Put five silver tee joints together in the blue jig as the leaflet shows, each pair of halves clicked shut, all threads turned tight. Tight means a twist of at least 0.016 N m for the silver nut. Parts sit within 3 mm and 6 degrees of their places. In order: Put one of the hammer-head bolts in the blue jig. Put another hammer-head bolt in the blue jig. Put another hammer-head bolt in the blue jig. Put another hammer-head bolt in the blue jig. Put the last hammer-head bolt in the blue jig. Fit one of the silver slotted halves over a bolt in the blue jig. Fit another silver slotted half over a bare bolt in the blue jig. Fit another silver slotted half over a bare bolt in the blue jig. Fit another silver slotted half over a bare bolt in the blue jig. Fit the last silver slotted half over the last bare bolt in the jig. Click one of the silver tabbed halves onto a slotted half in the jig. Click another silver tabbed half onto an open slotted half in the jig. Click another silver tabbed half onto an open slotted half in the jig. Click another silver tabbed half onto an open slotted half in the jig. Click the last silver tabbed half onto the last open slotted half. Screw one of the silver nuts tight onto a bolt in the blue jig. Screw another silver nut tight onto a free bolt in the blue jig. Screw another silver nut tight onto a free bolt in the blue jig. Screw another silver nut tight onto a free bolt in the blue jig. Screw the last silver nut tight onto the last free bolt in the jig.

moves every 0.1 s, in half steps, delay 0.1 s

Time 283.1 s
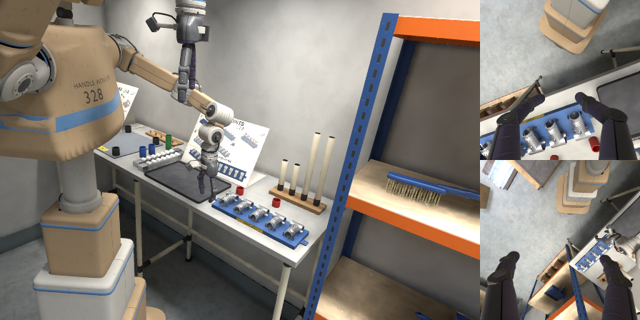C522 R465531422500600500501500600126t500426646i500574647e419466391 L476639495500600500446500584048t500533646i500468647e447555536

B440542468
B441541468
L498498501 B442541469
B442541469
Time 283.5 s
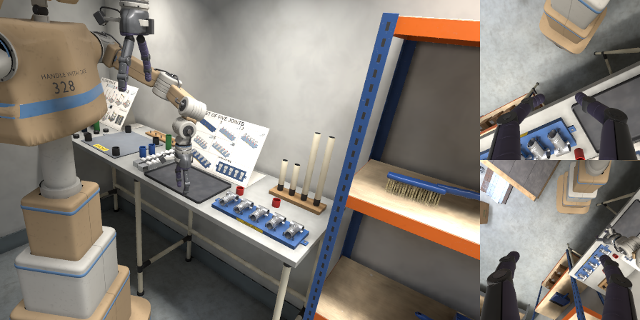C522 R435531432500600500510500599126t500426646i500574647e386466406 L453639504500600500454500589048t500533646i500468647e428555547

B443540469
B443539469
B446538470
B448537472
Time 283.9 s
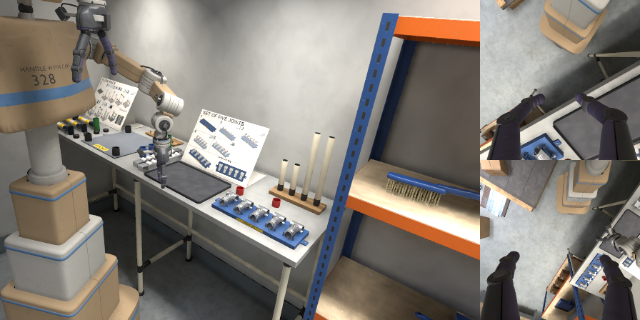C522 R407531444500600500519500598126t500426646i500574647e356466422 L431639514500600500462500593048t500533646i500468647e411555559

B449535473
B452533474
B455532476
B457529477
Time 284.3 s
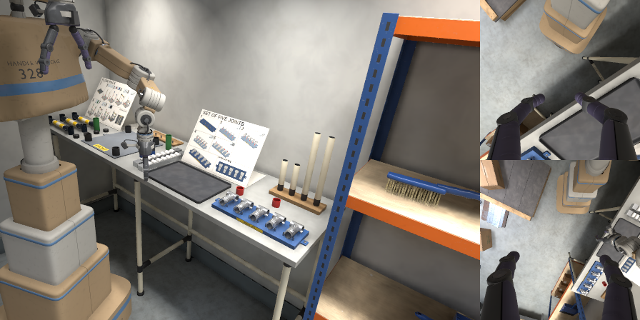C522 R384531457500600500527500596126t500426646i500574647e332466439 L414639525500600500470500595048t500533646i500468647e397555571

B460527479
B463526480
B467523482
B470521483
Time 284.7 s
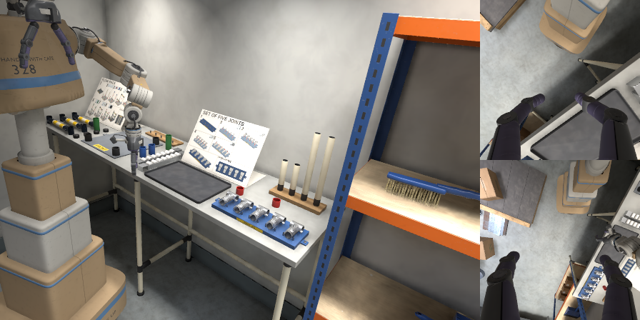C522 R368531468500600500533500594126t500426646i500574647e314466453 L401639533500600500476500597048t500533646i500468647e387555581

B473518485
B476516488
B481513490
B485510492
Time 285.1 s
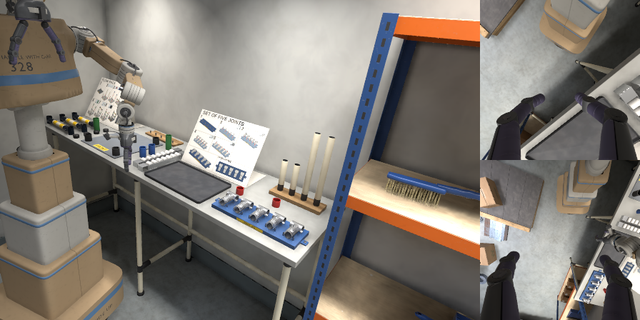C522 R357531476500600500536500593126t500426646i500574647e303466463 L393639540500600500479500598048t500533646i500468647e381555587

B488508493
B492506496
B496503498
hold
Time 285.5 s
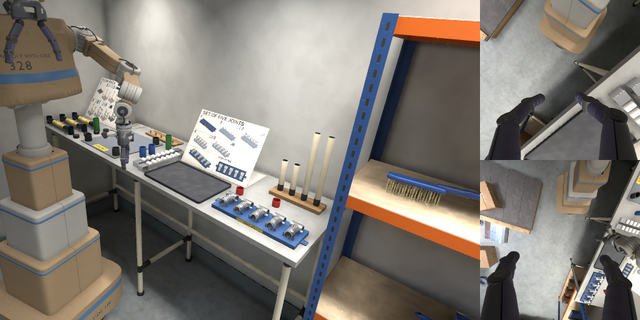C522 R354531478500600500538500593126t500426646i500574647e300466466 L391639542500600500481500598048t500533646i500468647e379555590

hold
hold
hold
hold
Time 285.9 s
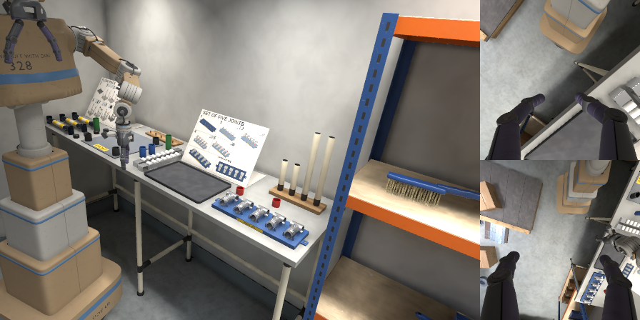C522 R354531478500600500538500593126t500426646i500574647e299466466 L391639541500600500481500598048t500533646i500468647e379555590

Lt500501500
Lt500507502i500493502
Lt500518503i500479503
Lt500530502i500466501
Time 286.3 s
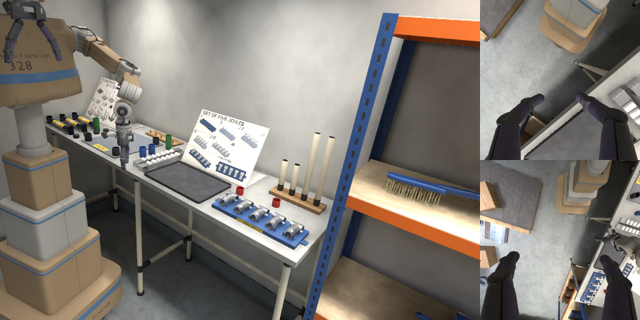C522 R354531478500600500538500593126t500426646i500574647e299466466 L391639542500600500481500598062t500540648i500461649e379555590

Lt500535498i500466498
Lt500523497i500476496
Lt500512497i500488497
Lt500505499
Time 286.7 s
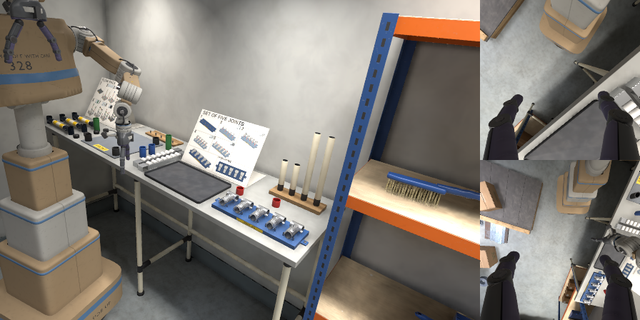C522 R354531478500600500538500593126t500426646i500574647e299466466 L391639542500600500481500598126t500572647i500427647e379555590

Lt500503499
hold
L499498504500502500500t500493500i500507500
L505500514500508500500t500487500i500512500
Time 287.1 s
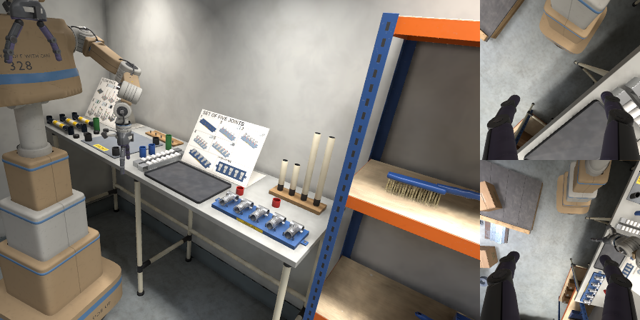C522 R354531478500600500538500593126t500426646i500574647e299466466 L391640542500600500481500598126t500574646i500427647e379555590

L509502527500516500500t500488500i500512500e511494520
L513506551498522499500t500490500i500511500e523492544
L512510576498526499500t500493500i500511500e531486567
L507508595500522500500t500495500i500512500e532476586
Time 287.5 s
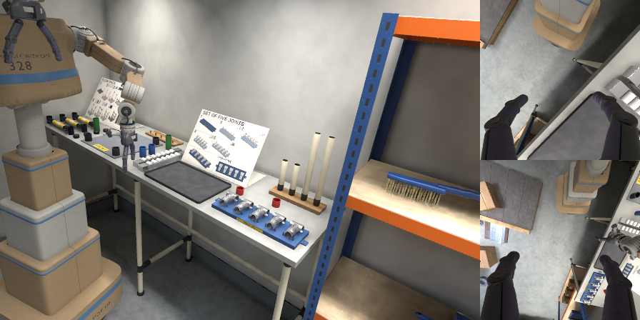C522 R354531478500600500538500593126t500426646i500574647e299466466 L394641552501600500497500600100t500559646i500443647e384553600

L498504603500516500500t500495500i500511500e527474589
L493500608500510500500t500494500i500511498e518478598
L489498607499506502500t500493500i500512493
L487496608t500492500i500512488
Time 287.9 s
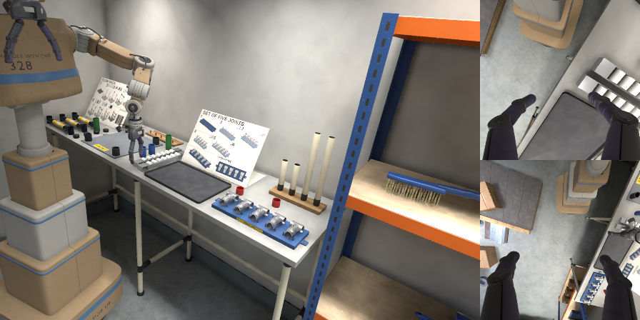C522 R354531478500600500538500593126t500426646i500574647e299466466 L393642574501600499505501600078t500552646i500457645e388549622

L486494604t500492499i500512486
L485494606t500492495i500511490
L483494607502500501500t500492492i500510495
L481496605t500491489i500510498
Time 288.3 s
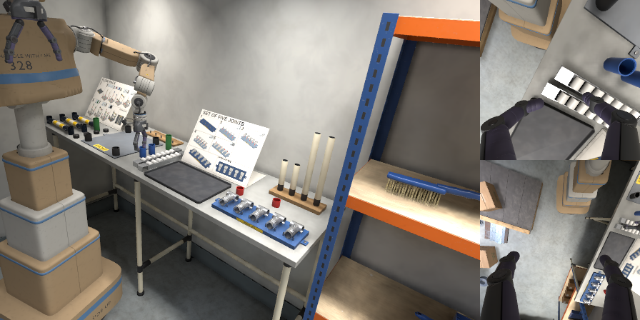C522 R354531478500600500538500593126t500426646i500574647e299466466 L390642597501600499506501600053t500541642i500472631e384547644

L480496602t500488488i500511499
L479496600t500490492i500505500
L478496602t500492495i500505500
L477498604t500495498i500503500
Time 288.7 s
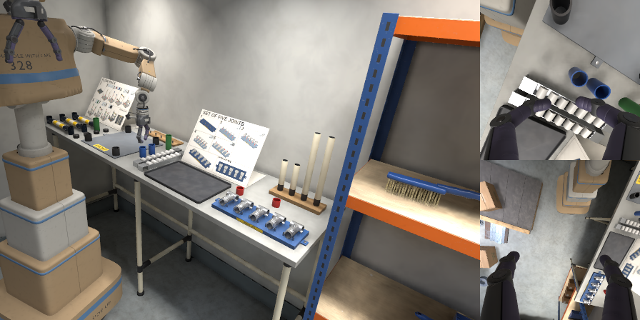C522 R354531478500600500538500593126t500426646i500574647e299466466 L386641620501600500506500600032t500529631i500480631e374543664

L476500601t500495499
L476502603t500494500
L473502605t500494500
L474502603500502500500
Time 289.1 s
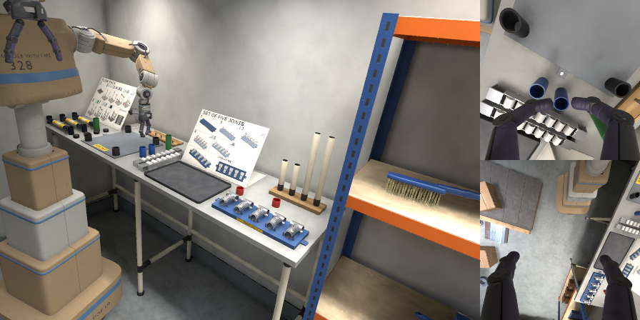C522 R354531478500600500538500593126t500426646i500574647e299466466 L382642643500600500506500600023t500522630i500483630e360537678

L475502599500504500500t500496500
L476502603500504500500t500501500i500502499
L476500603500504500500t500497498i500507497
L476496601500504500500t500499499i500503499
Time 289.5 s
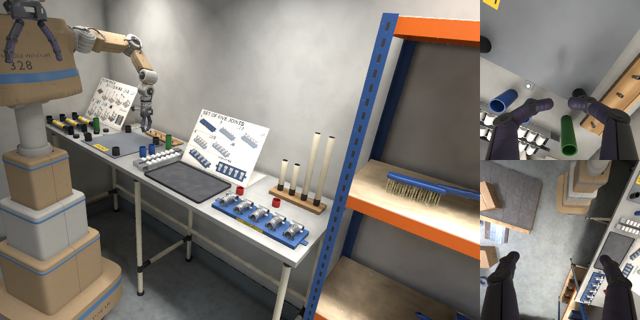C522 R354531478500600500538500593126t500426646i500574647e300466466 L377643665500600500509500600019t500520629i500485630e349530685

L478494602t500495498i500506497
L480496600501504498500t500499502i500496502
L479496600
L479500604500504500500t500501502
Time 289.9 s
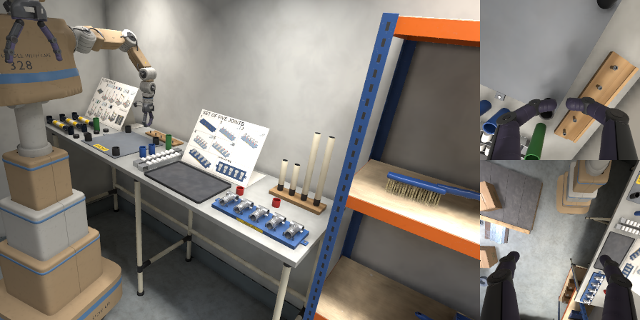C522 R354531478500600500538500593126t500426646i500574647e300466466 L373643688500600500511500599015t500517630i500485630e342526688

L483508599
L485520593501502498500
L486532579
L488540557502502499500
